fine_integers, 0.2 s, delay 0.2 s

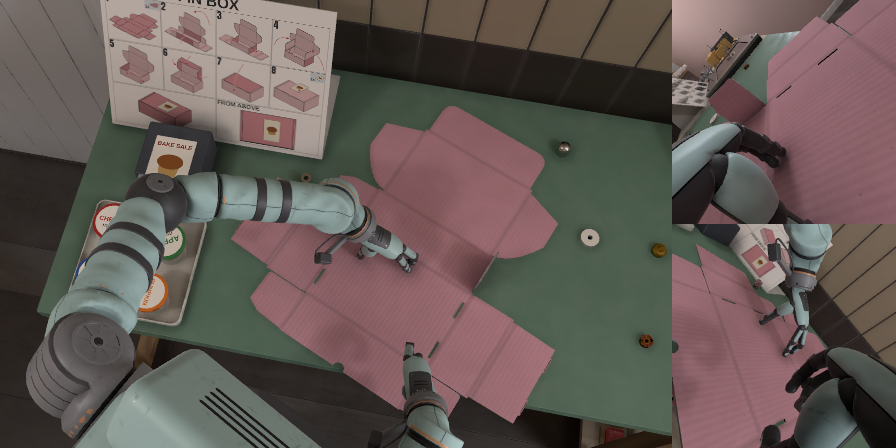R 334 -77 71, 15 10 -98, 81 55 18, 23, tips 13 15 91, 14 64 92, 5 37 63. L 494 74 14, 1 -1 -100, -36 93 -2, 75, tips 12 5 105, 18 -85 106, 4 -81 105. Base. Camera 69 -109 1347, 30 21 -93, 57 -82 0
33377,-7727,7068,14260,26926,2383,2290,1329,1478,9061,1367,6374,9160,519,3682,6257,49419,7391,1368,-5664,30843,-237,7492,1229,464,10461,1755,-8511,10557,384,-8064,10457,0,0,0

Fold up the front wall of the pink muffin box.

29438,-3932,1675,14962,26501,2345,2313,1320,1458,9066,1297,6325,9123,526,3694,6281,49155,7691,67,-5606,30908,-303,7827,1316,500,10436,1752,-8524,10557,363,-8549,10546,0,-3,-2
